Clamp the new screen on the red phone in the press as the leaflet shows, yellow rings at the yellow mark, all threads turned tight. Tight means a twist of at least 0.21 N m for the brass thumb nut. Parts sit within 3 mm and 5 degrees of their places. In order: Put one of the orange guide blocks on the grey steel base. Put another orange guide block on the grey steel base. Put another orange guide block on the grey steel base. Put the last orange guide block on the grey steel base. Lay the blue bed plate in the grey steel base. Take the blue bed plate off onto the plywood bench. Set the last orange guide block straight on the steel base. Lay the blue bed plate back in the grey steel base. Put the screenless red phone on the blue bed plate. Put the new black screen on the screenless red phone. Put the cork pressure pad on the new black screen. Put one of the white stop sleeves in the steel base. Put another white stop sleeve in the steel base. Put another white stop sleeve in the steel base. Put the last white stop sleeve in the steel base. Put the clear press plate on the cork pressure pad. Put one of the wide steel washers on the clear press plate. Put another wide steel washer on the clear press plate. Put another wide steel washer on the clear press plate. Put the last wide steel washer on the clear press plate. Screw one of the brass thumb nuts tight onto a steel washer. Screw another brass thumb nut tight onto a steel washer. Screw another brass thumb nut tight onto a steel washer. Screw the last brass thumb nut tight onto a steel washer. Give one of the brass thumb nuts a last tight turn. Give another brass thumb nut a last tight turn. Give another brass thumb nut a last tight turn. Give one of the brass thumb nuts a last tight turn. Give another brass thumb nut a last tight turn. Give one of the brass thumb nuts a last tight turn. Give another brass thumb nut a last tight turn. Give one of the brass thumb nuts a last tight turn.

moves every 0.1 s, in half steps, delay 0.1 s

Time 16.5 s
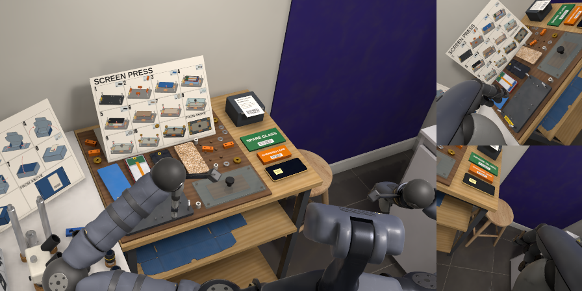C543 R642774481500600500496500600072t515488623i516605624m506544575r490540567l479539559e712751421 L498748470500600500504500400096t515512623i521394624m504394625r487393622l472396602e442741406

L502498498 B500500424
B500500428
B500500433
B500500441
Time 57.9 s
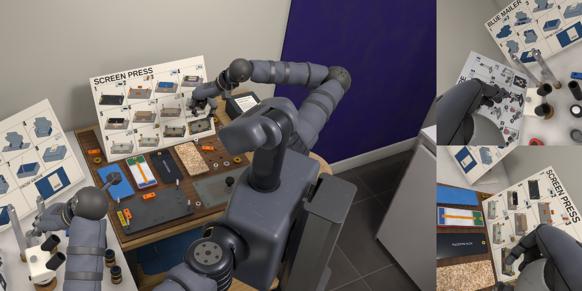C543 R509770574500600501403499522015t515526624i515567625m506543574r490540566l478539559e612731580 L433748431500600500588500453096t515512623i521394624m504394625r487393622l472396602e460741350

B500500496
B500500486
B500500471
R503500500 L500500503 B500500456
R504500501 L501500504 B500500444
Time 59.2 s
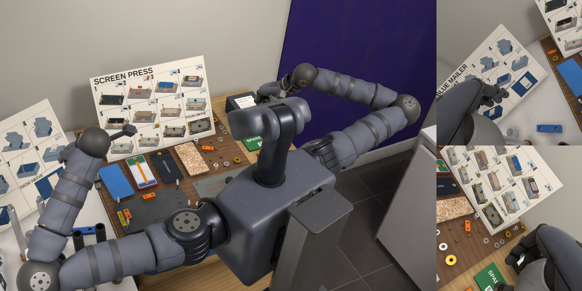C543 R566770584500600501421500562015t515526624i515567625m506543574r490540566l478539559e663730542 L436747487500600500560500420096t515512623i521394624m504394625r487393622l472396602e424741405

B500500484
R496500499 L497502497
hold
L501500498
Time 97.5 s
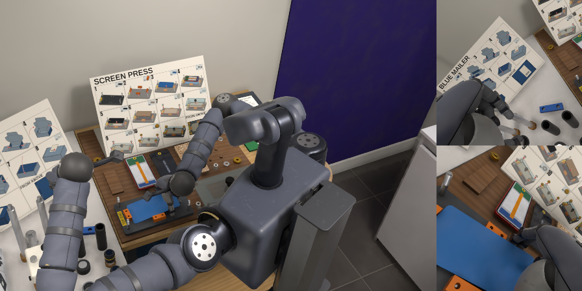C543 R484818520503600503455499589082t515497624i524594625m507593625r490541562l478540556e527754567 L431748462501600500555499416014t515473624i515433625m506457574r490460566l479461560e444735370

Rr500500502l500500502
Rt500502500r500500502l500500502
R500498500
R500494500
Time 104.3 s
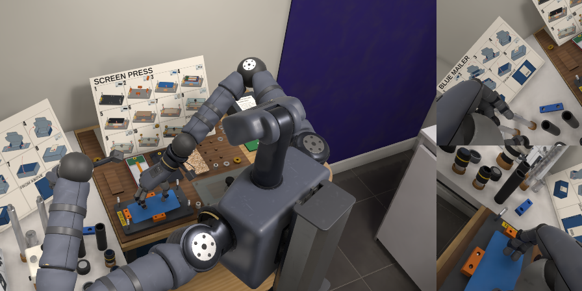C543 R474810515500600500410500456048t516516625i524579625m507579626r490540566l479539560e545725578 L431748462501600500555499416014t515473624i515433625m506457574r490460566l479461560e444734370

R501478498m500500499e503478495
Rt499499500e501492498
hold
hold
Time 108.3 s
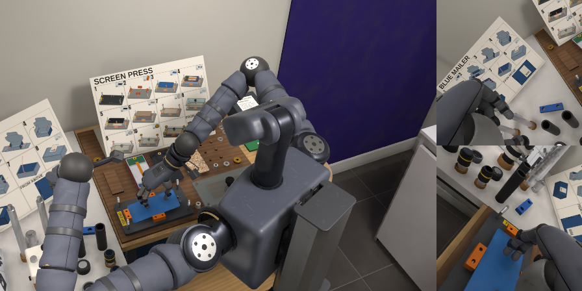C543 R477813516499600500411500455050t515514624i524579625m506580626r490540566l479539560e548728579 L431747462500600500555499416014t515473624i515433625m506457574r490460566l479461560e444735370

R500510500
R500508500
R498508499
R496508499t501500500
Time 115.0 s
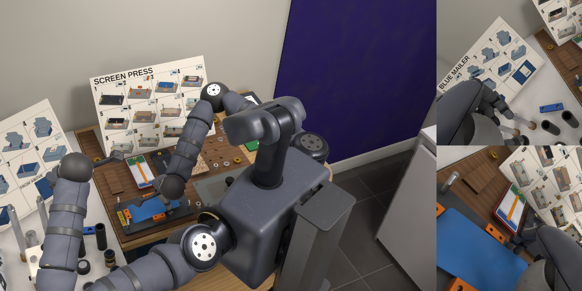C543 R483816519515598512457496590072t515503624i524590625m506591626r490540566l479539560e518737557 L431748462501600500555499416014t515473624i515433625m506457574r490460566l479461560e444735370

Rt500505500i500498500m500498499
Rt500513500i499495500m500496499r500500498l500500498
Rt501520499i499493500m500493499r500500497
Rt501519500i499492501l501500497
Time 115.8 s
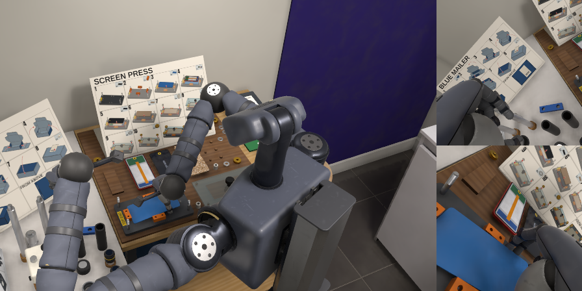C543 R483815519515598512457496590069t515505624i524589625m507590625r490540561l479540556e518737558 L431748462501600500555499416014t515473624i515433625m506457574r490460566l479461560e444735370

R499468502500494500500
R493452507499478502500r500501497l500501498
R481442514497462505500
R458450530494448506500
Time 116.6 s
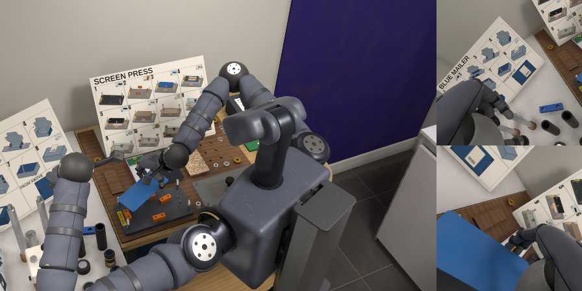C543 R468801529504599511416498555069t515505624i524589625m507589625r490542556l478542551e535725572 L431748462500600500555499416014t515473624i515433625m506457574r490460566l479461560e444734370

R422506556491438503500e543520533
R421506558489438502500e529518522
R424508555489438502500e510506507
R433512549492446502500e494512498
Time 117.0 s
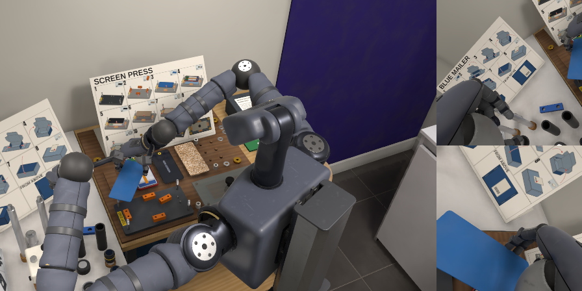C543 R451802541500600505401500512069t515505624i524589625m507589625r490542556l478542551e541728576 L431748462500600500555499416014t515473624i515433625m506457574r490460566l479461560e444735370

R441512542493454503500
R447518537493458500500
R453530534493458500500
R461540527493458500500
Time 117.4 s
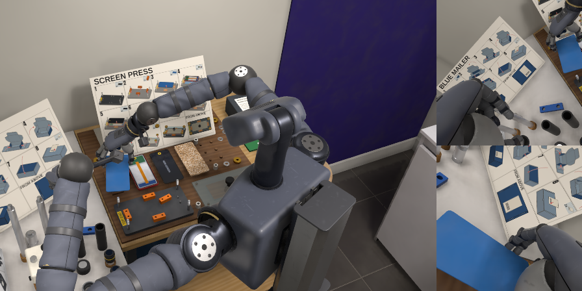C543 R438805549500600499403500477069t515505624i524589625m507589625r490542556l478542551e536739574 L431748462500600500555499416014t515473624i515433625m506457574r490460566l479461560e444735370

R476542518496466499500
R491532506497476501500
R499516502t502519499r500501500
hold
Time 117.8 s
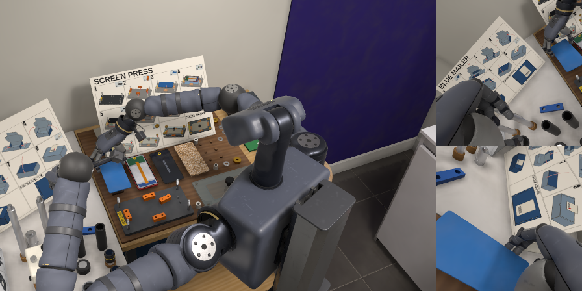C543 R434813552501600496410499456069t515505624i524589625m507589625r490542556l478542551e532751571 L431748462501600500555499416014t515473624i515433625m506457574r490460566l479461560e444735370

hold
R500500500
R500502500
R498512499502498501500
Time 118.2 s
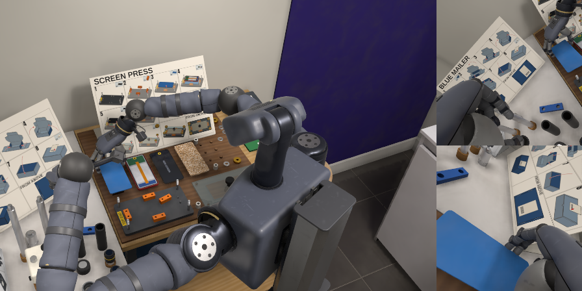C543 R434813552500600496410499456069t516505624i524589625m507589625r490543556l478542551e532751571 L431748462501600500555499416014t515473624i515433625m506457574r490460566l479461560e444735370

R498522499504498501500
R500528500504500501500
R500528500
R500524500
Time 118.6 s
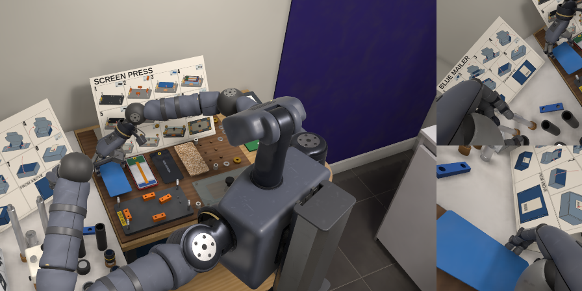C543 R434818552500600498410499456069t516505624i524589625m507589625r490543556l478542551e531753570 L431748462501600500555499416014t515473624i515433625m506457574r490460566l479461560e444735370

R500518500
R500512500e497500498
R500506500
hold
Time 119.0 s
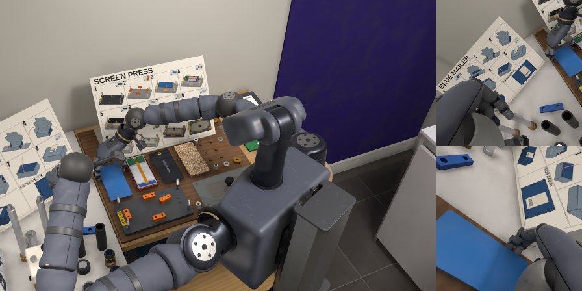C543 R434821552500600498410499456069t516505624i524589625m507589625r490543556l478542551e531754570 L431748462501600500555499416014t515473624i515433625m506457574r490460566l479461560e444735370

hold
Rt500510500i499495500m500495500
Rt500499500i500499500m500499500
Rt500498500i500501500m500502500
Rt500498500i500503500m500503500
Rt500497500i500504500m500504500
Ri500504500m500504500
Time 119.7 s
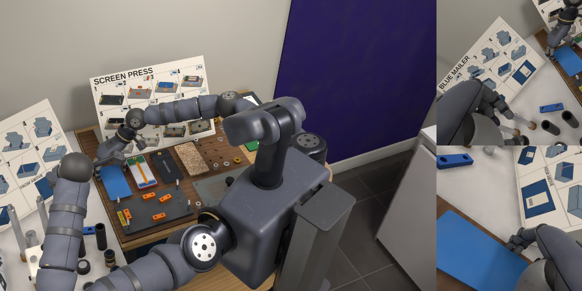C543 R434821552500600498410499456074t515502624i524591625m507592625r490543556l478542551e531754570 L431748462500600500555499416014t515473624i515433625m506457574r490460566l479461560e444735370

Rt500497500i500502500m500502500r500499502l500499501
Rt500499500r500500504l500500503
Rr500499504l500499503
Rr500498507l501498506
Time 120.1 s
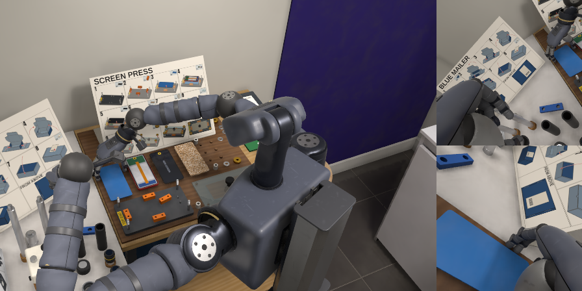C543 R434822552500600498410499456080t515499624i524594625m507594625r490542559l478541553e531754570 L431748462500600500555499416014t515473624i515433625m506457574r490460566l479461560e444735370

Rr500498505
R500498500r500499504l500500503
R501490498500502500500r500500502l500500502
R505480496500504500500r500500502
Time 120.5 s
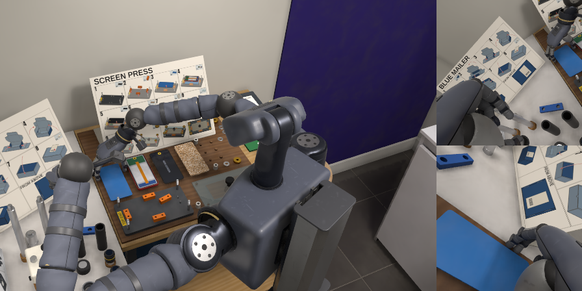C543 R434821552500600498410499456080t515500624i524594625m507594625r490540564l478540558e531754570 L431748462501600500555499416014t515473624i515433625m506457574r490460566l479461560e444735370

R518470491500514500500
R537462481502530501500
R549458473502540501500
R554460469500542500500
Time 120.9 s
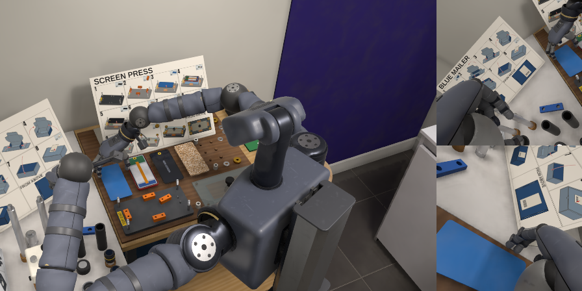C543 R439814549499600499405499470080t515500624i524594625m507594625r490540566l478539559e537741575 L431748462501600500555499416014t515473624i515433625m506457574r490460566l479461560e444735370

R547466473498538499500e519416503
R533474479498530499500
R521484487498520499500
hold
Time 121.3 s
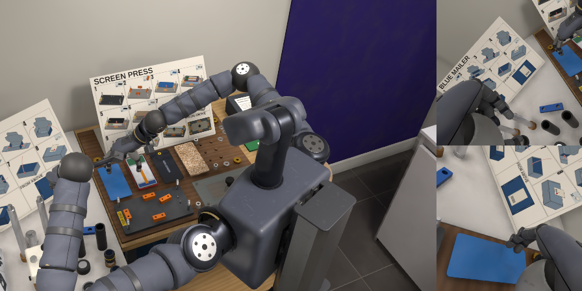C543 R448808544499600500400499495080t515500624i524594625m507594625r490540566l478539559e541728576 L431748462501600500555499416014t515473624i515433625m506457574r490460566l479461560e444735370

R501498498
hold
hold
hold
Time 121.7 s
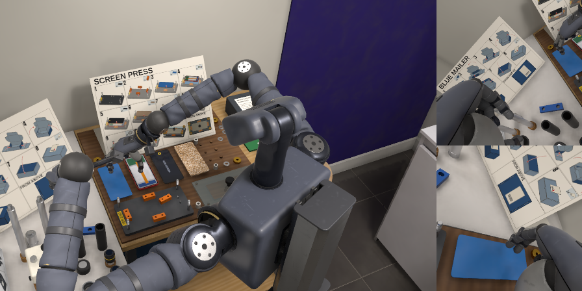C543 R448807544499600499400499497080t515500624i524594625m507594625r490540566l478539559e541728576 L431748462501600500555499416014t515473624i515433625m506457574r490460566l479461560e444735370

hold
Rt500499500i499502500m499494499
Rt500495500i496506500m498474492
Rt500491499i493509499m498458474
Rt500490499i493509499m500458460
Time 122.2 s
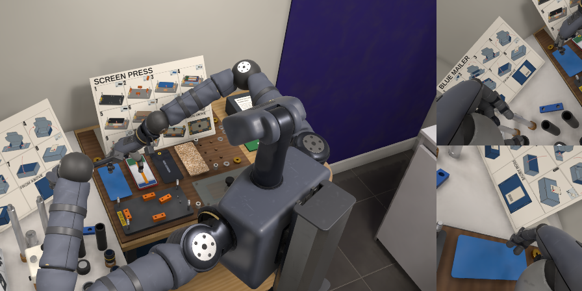C543 R448807544499600499400499497076t515497624i522598625m505578621r490540566l478539559e541728576 L431748462500600500555499416014t515473624i515433625m506457574r490460566l479461560e444735370

Rt500493499i495506499m502475459
hold
hold
Rm500500497
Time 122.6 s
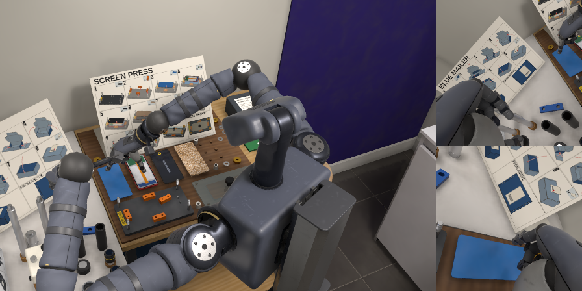C543 R448807544499600499400499497071t515488623i516605624m506544576r490540566l478539559e541728576 L431748462500600500555499416014t515473624i515433625m506457574r490460566l479461560e444735370

R503500499t500508501i500496501
R509500497501506498500t500511501i500488501
R517500492501514498500t500514501i500488501
R527500485500522500500t500513500i500492499
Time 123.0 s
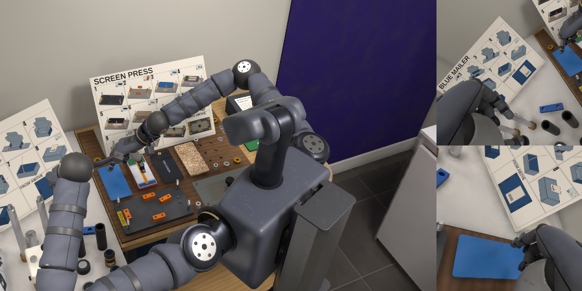C543 R450807543500600499400500500058t515497624i516595626m506544575r490540566l478539559e541727576 L431748462501600500555499416014t515473624i515433625m506457574r490460566l479461560e444735370

R536500478500530500500t500512500i500491499
R544498474500536500500t500513500i500489500e506494502
R549500473500540500500t500513500i500487500e499492497
R552500472503544499500t500511500i500488500e493496496
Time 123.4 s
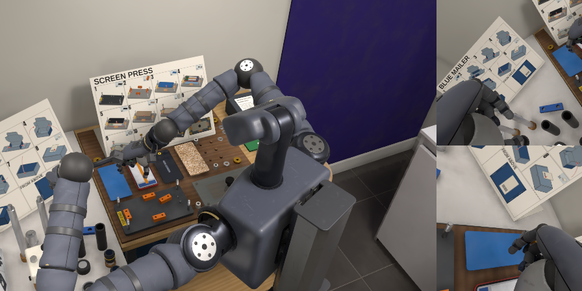C543 R458807539500600499403500523036t515512624i516583625m506544575r490540566l478539559e543726577 L431748462501600500555499416014t515473624i515433625m506457574r490460566l479461560e444735370

R552500470501544498500t500509500i500488500
R552500470500544500500t500508500i500495500
R552500470500544500500t500502500i500495500
R552502470501542498500t500503500i499497500e472500484
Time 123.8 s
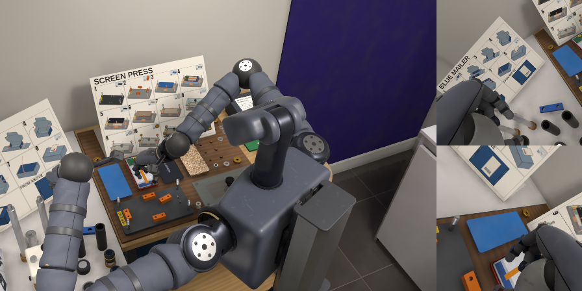C543 R469807533499600500415499553019t515523624i516571626m506544575r490540566l478539559e540727575 L431748462501600500555499416014t515473624i515433625m506457574r490460566l479461560e444735370

R552502470499542497500t500501500e468500479
R548502472499540497500t500508498i500492498m500500498r500500498l501500499
R542502477499534497500t500502499i500497499m500500499r500499500l501500500
R531502482499526497500t500501500i500501500r500500501
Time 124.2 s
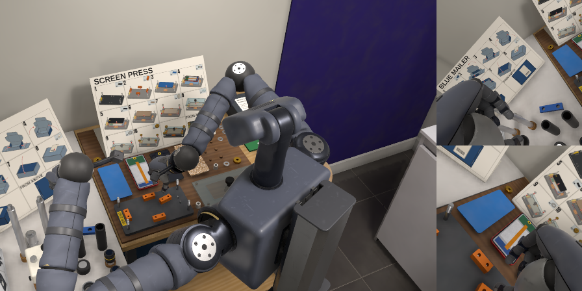C543 R479807526499600500435499576012t515527624i515566625m506544574r490540565l479539559e534728571 L431748462501600500555499416014t515473624i515433625m506457574r490460566l479461560e444735370

R522500488501518498500t500498501i500503501m500500501r500500501l500500501
R512500493
hold
R501502498
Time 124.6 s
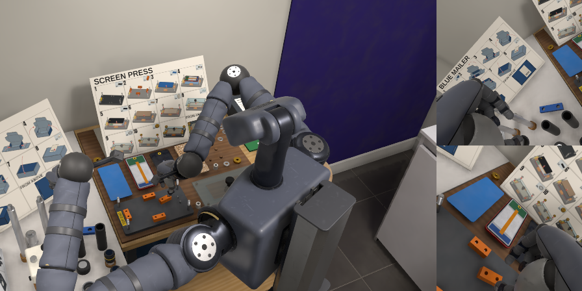C543 R483807524500600501443499582015t515526624i516568625m506544574r490540566l479539560e532729570 L431748462500600500555499416014t515473624i515433625m506457574r490460566l479461560e444735370

hold
R500504500
R497526501498496499500
R496548499498490499500
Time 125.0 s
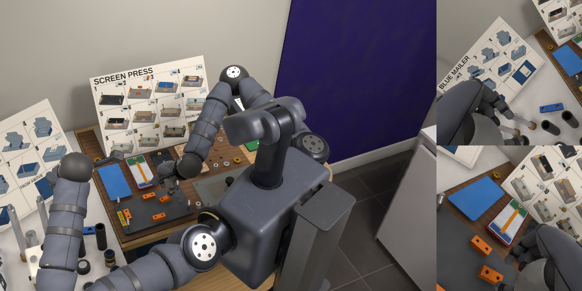C543 R483810524500600500442500582015t515526624i516568625m506544574r490540566l479539560e532731570 L431748462500600500555499416014t515473624i515433625m506457574r490460566l479461560e444735370

R497546501e494520501
R500532500
R500520500
R500514500
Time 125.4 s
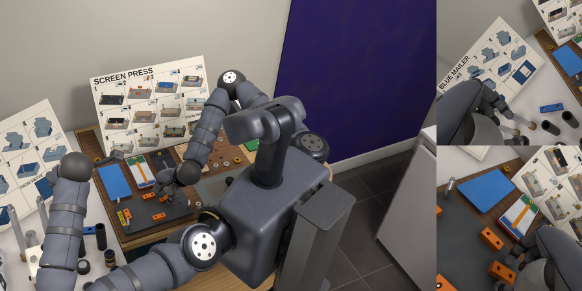C543 R483817524501600500440500580015t515526624i516568625m506544574r490540566l479539560e530735570 L431748462501600500555499416014t515473624i515433625m506457574r490460566l479461560e444734370

R500508500
hold
Ri499500500
Rt500499500
Rt500504500i500497500
Rt500505500i500496500
hold
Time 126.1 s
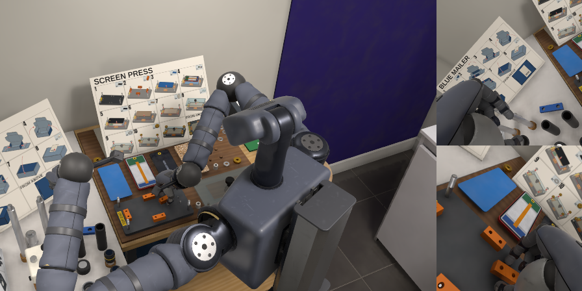C543 R483818524500600500440500580013t515527624i515567625m506544574r490540566l479539560e530735570 L431748462500600500555499416014t515473624i515433625m506457574r490460566l479461560e444734370

Rt500504500i500495500
Rt500504500i500495500
R503502499t500504500i501494500
Rt500504500i501493500
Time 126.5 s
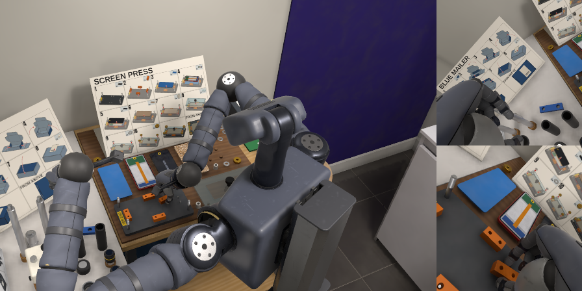C543 R482818524500600500440500580006t515533624i515564626m506544574r490540566l479539560e530735570 L431748462500600500555499416014t515473624i515433625m506457574r490460566l479461560e444734370

Rt500504500i501493500
Rt500504499i501493498r500500499
Rt501509497i502489496m500500497r500500497l500500498
R503502499t501514495i502485494l501500497
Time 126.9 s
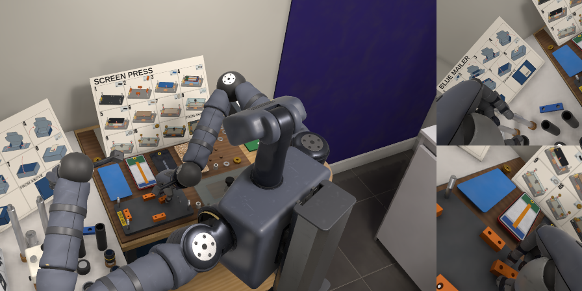C543 R483818524500600500440500580004t515534625i516561626m506544574r490540566l479539560e530735570 L431748462500600500555499416014t515473624i515433625m506457574r490460566l479461560e444734370

R503490499498498499500m500500497r500500497
R502476501498494499500t501516495i502485495m500500497r500500497l501501497
R502472501500478500500m500500497r500500497
R503478499500460500500m500500497r500500497l500500498
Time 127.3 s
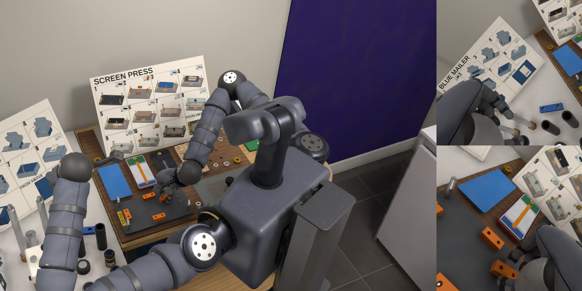C543 R483815524501600500437501577003t515535624i515560626m506544570r490540562l479540556e533732571 L431748462501600500555499416014t515473624i515433625m506457574r490460566l479461560e444734370

R507482500500448500500t502515495m500500497r500500497l500500498e545468526
R512484501500440500500e557468531
R518488502499438502500m500500497r500501497l500501498e567474533
R521494502497436501500e571480533
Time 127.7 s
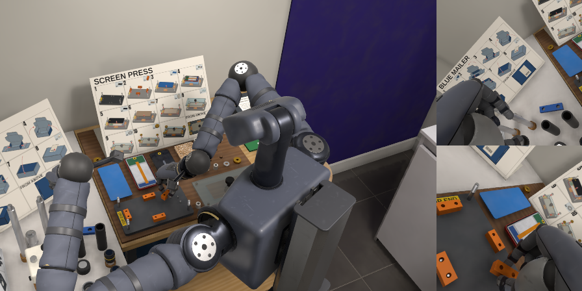C543 R485811524501600500411500546002t515535624i515560626m506544567r490540559l479540553e544726577 L431748462501600500555499416014t515473624i515433625m506457574r490460566l479461560e444735370

R523500501498436499500m500500497l500501498e568482528
R522504503500438500500e560482521
R522506503499438502500m500501498r500501499l500501499
R521506502497438501500e552492516
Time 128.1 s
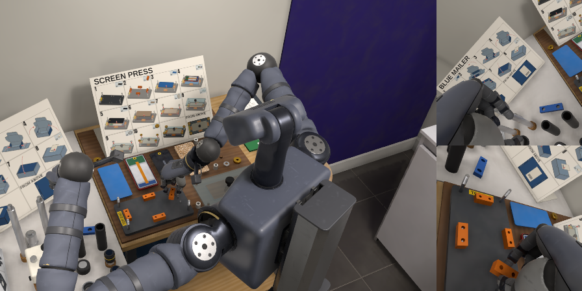C543 R489812525501600500400501501002t515535624i515560626m506544564r490541557l478541551e557722582 L431748462501600500555499416014t515473624i515433625m506457574r490460566l479461560e444735370

R519504501498444499500e542500513
R516504501500454500500m500500499r499502499e527500506
R511504502500466500500e518498505
R506502502500476500500e511498502
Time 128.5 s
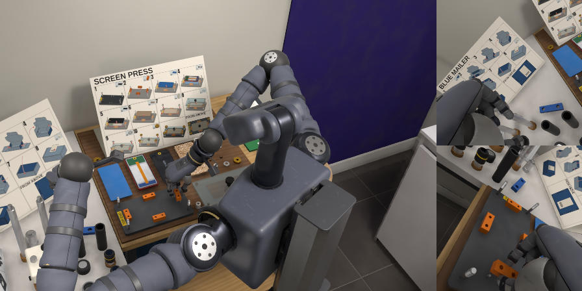C543 R493813525501600500407500463003t515535624i515560626m506545563r490543556l478542551e564722584 L431748462500600500555499416014t515473624i515433625m506457574r490460566l479461560e444735370

R504502501
hold
hold
hold
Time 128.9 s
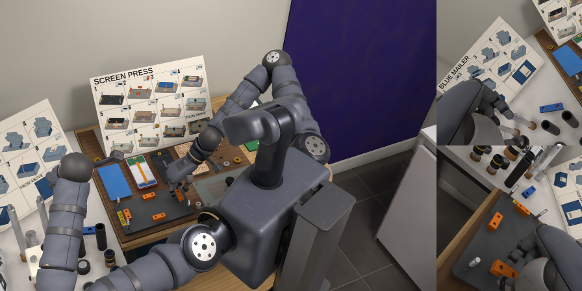C543 R494813525501600500410500456003t515535624i515560626m506545562r490543556l478542551e564722584 L431748462501600500555499416014t515473624i515433625m506457574r490460566l479461560e444735370

R501502498499500502500
R501506498498500503500
R502510501498502503500
R502512501
R500512500
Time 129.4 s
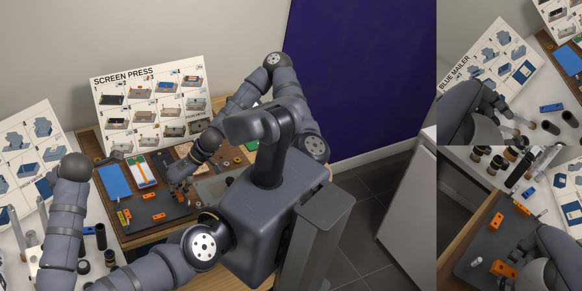C543 R494814525499600499410498457003t515535624i515560626m506545562r490543556l478542551e566726585 L431748462500600500555499416014t515473624i515433625m506457574r490460566l479461560e444735370

R498512499
R500512500
R500512500
R500510500
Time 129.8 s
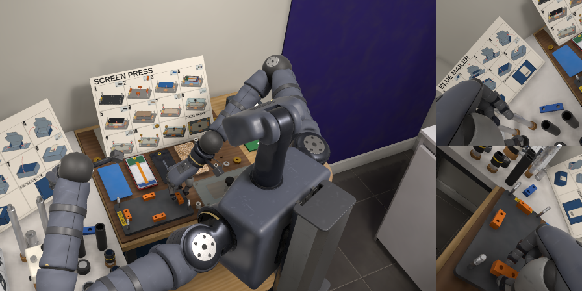C543 R494817525499600499410498457003t515535624i515560626m506545562r490543556l478542551e565729586 L431748462500600500555499416014t515473624i515433625m506457574r490460566l479461560e444735370

R500506500
hold
hold
Rt501508498i501492498
Rt500501500i500499500
